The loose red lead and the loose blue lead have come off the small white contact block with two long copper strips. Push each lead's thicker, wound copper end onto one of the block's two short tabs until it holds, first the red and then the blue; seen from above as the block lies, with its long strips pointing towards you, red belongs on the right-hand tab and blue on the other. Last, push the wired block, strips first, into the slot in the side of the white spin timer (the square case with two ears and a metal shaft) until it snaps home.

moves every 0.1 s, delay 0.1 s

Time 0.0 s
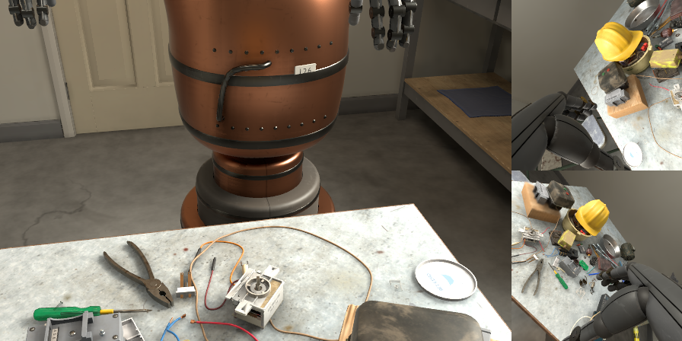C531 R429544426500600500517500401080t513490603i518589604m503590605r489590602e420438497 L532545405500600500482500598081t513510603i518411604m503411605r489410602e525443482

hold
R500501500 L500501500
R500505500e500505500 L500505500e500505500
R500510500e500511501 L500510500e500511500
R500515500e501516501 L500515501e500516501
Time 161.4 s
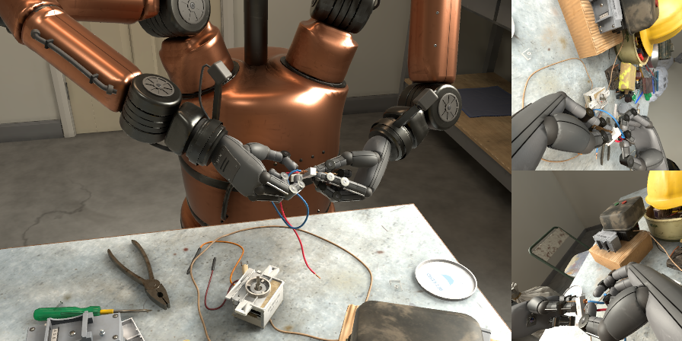C531 R513593399589533532524526407005t515527590i515552591m505537563r492534555e410543452 L521594402405484474498420559000t512467605i520459605m505457605r492464548e562516467

hold
R500499501
hold
hold
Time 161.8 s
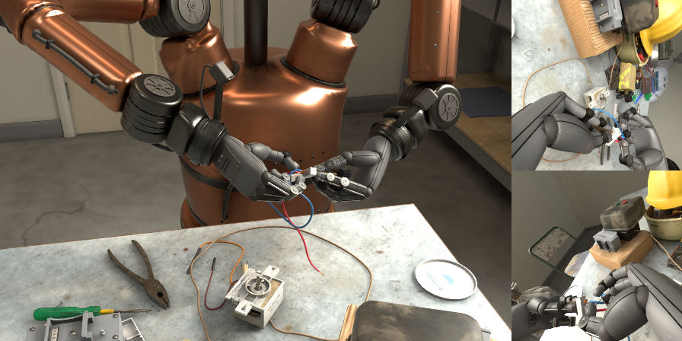C531 R513593400589533532524526407005t515527590i515552592m505537563r492534555e410543452 L521594402405484474498420559000t512467605i520459605m505457605r492464548e562516467

hold
hold
hold
Rm499499500
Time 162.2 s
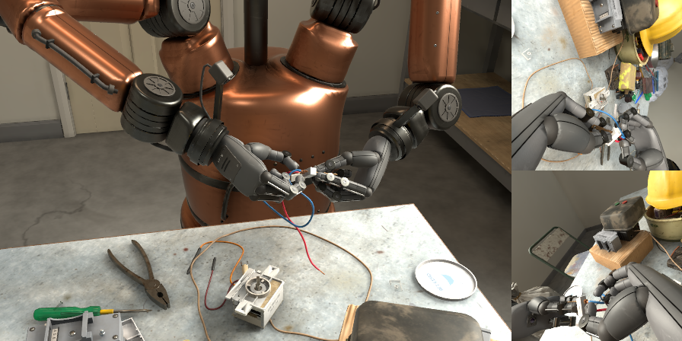C531 R513593400589533532524526407005t515527590i515552592m505537563r492534555e410543452 L521594402405484474498420559000t512466605i520459605m505457605r492464548e562516467

hold
hold
hold
hold
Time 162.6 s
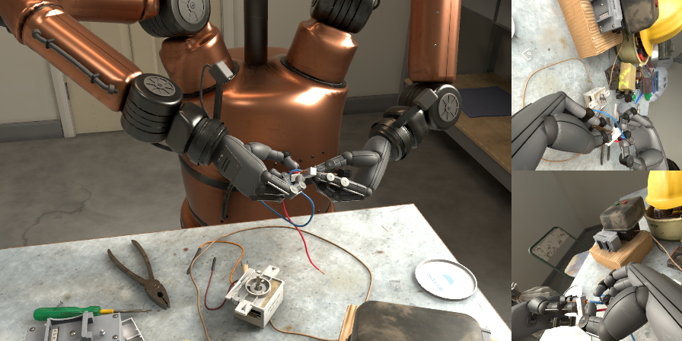C531 R513593400589533532524526407005t515527590i515552592m505536563r492534555e410543452 L521594402405484474498420559000t512466605i520458605m505457605r492464548e562516467

Rm500500499
Rm500501499
hold
R502499501
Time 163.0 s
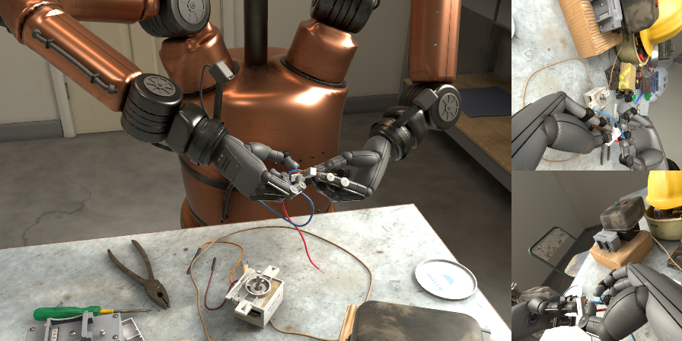C531 R513593400589533532524526407005t515527590i515552592m505536562r492534555e410543452 L521594402405484474498420559000t512466605i520458605m505457605r492464548e562516467

R503499502m501500501
R502499502
hold
hold
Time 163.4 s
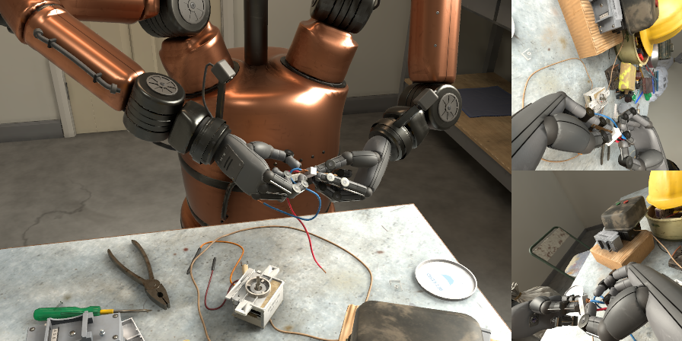C531 R514593400589533532524526407005t515527590i515553592m506537562r492534555e410543452 L521594402405484474498420559000t512466605i520458605m505457605r492464548e562516467

hold
hold
hold
hold
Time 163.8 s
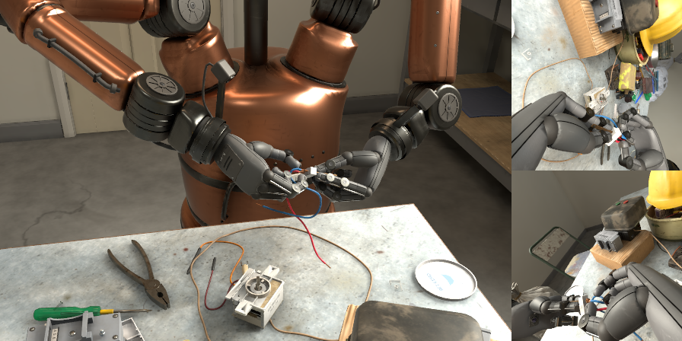C531 R514593400589533532524526407005t515527590i515553592m506537562r492534555e410543452 L521594402405483474498420559000t512466605i520458605m505457605r492464548e562516467

hold
Rm499500501
hold
hold
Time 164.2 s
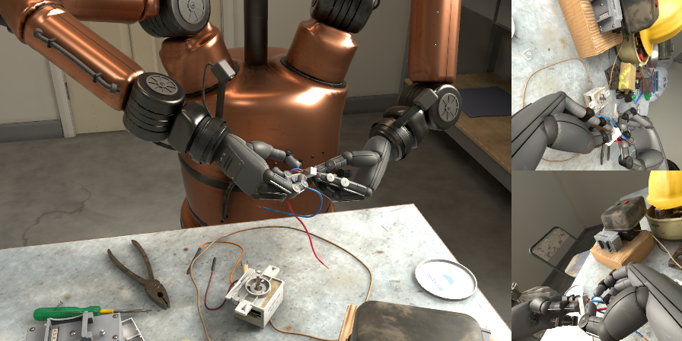C531 R514593400589533532524526407005t515527590i515553592m505536563r492534555e410543452 L521594402405484474498420559000t512466605i520458605m505457605r492464548e562516467

hold
hold
hold
hold
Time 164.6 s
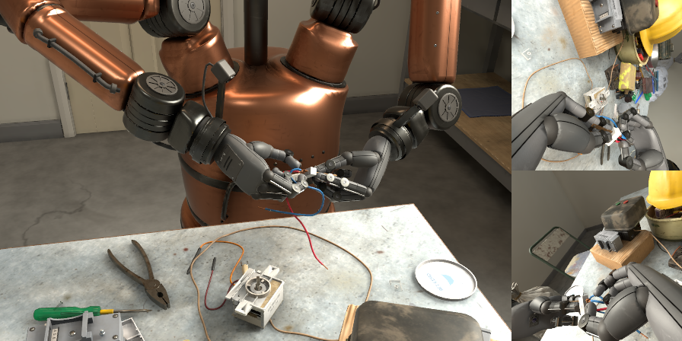C531 R514593400589533532524526407005t515527590i515553592m505536563r492534555e410543452 L521594402405484474498420559000t512466605i520458606m505457605r492464548e562516467

Rm500501500
hold
Rt500504500i501495500m500500499
hold
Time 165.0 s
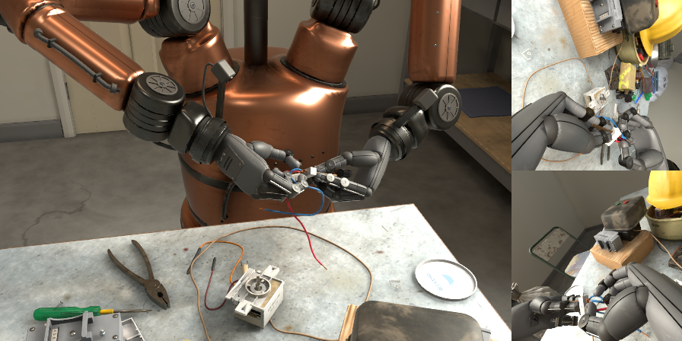C531 R514593400589533532524526407004t515527590i515552592m505537562r492534555e410543452 L521594402405484474498420559000t512466605i520458606m505457605r492464548e562516467

Rt500504500i501495500
Rt500503500i500495500
Ri500495500
Rt500498500i500495500
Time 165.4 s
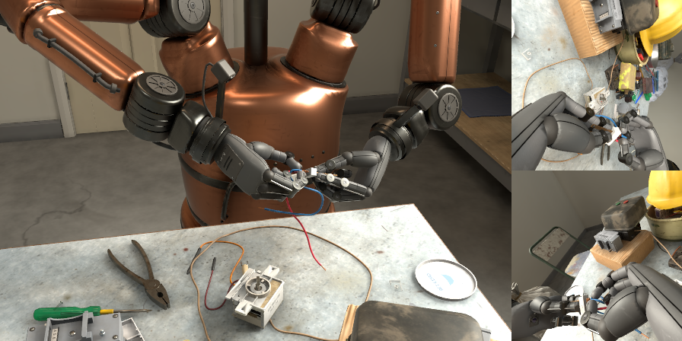C531 R514593400589533532524526407000t515531591i516547592m505537562r492534555e410543452 L521594402405484474498420559000t513466604i520458606m505457605r492464548e562516467

hold
Rt500503498i501496497
Rt501509496i502493495m500500498r500500498 Lt503492497i500501499m500504498
Rt501512494i502491493m500500497 L500500500
